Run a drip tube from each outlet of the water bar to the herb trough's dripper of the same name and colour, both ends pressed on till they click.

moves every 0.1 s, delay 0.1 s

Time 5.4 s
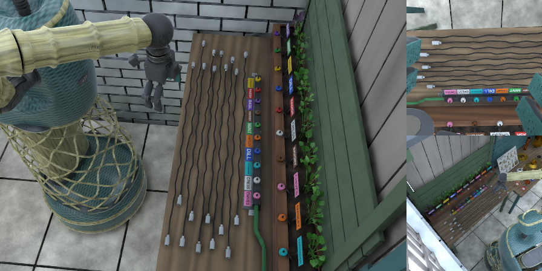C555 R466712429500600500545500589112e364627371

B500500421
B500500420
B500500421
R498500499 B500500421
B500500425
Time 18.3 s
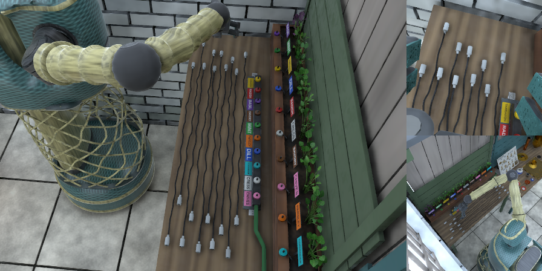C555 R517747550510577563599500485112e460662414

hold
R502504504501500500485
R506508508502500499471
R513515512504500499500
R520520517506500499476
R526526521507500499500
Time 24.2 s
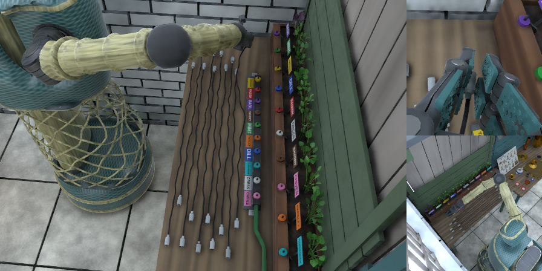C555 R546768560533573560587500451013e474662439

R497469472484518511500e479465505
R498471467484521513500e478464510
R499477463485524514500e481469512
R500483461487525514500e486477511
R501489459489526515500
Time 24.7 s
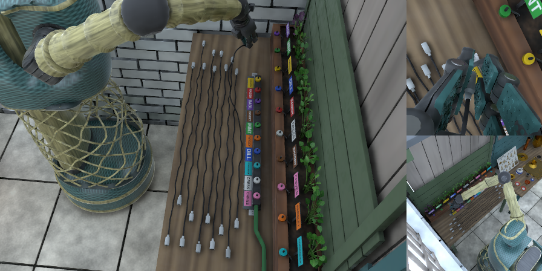C555 R546755542531591528564501424013e464646443

R502492457490526515500
R502492456492526516500
R501493456494527516500
R502494455496527517500
R502495453498527517500e502508490
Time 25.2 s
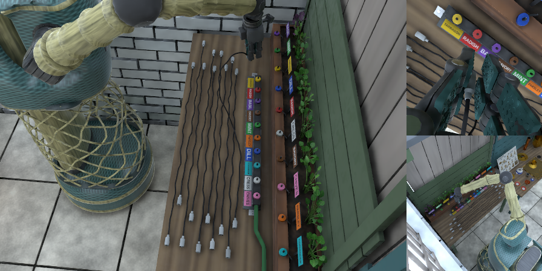C555 R548749517511599503519501402013e460640445

R500497454500527515500
R498499454500528513500
R496501454501529511500
R495503455503529509500e495512469
R494504454504529508500e493519458
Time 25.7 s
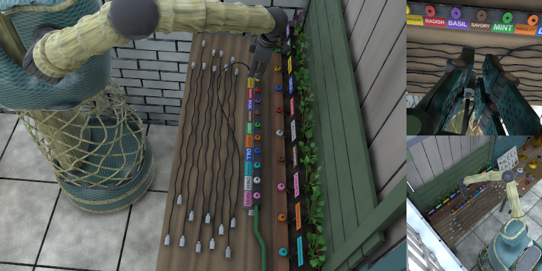C555 R548748488487599507460501408013e457644433

R493505453504530507500e490523453
R493506454504530506500e487525451
R494509458505529506500e487523457
R499515464506528505500e490529460
R506523472506528504500e495533465
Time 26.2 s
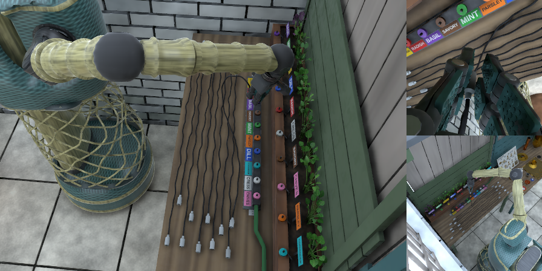C555 R546752466483596523420501440013e451653412

R513533480506527503500e502540469
R517539487505526502500e507540476
R517543492505525501500e507541479
R514540496505523500500e505535483
R508533498503520499500e502522489
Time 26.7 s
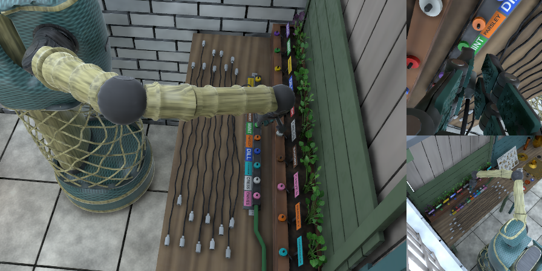C555 R555774456495591541401499490013e452675395

R503525500501516499500e500510495
R500515502500510499500
R498508502500506499500
hold
hold
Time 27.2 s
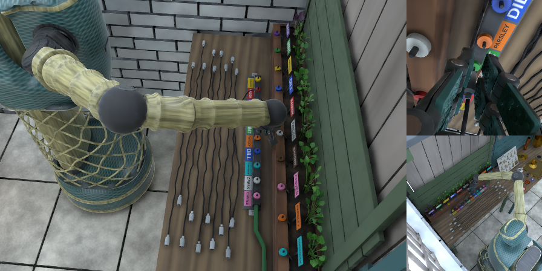C555 R555782456504591542400501508013e451677393

hold
hold
hold
hold
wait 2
R498504500
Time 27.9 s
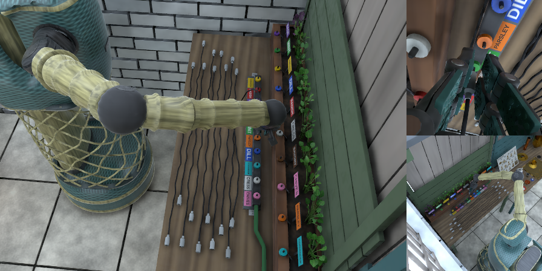C555 R556782456504591542400501508013e451677393

R496509499
R494516497501500500500
R494520496
R494520497501500500500
R495516498
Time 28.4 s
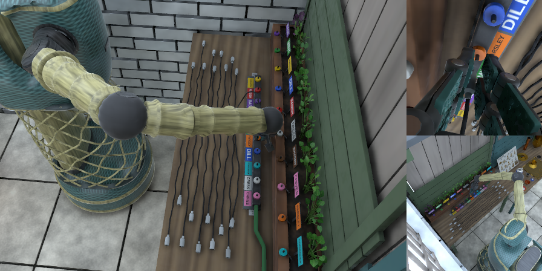C555 R553790454504590543400500508013e451682391

R497511499
R498509500
R499510501
R499511501499500500500
R499513500497500500500
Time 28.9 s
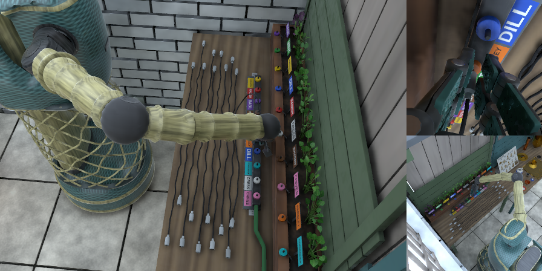C555 R553795453504590544400500508013e452685391

R499516500
R498518500496500501500
R498518500
hold
R498514500
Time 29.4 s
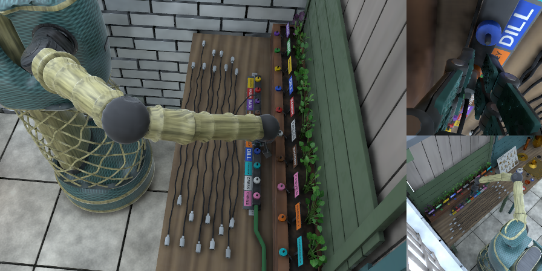C555 R553796453504590543400501508012e453685391

R498509500498500501500
R498503500499500501500
R499499501500500501500
R499496501
hold
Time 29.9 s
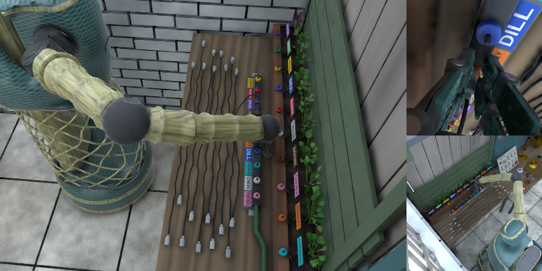C555 R553796453504590543400500508012e452685391

hold
R499496501501500500500
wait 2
R499498501
R499499501501500500514
hold
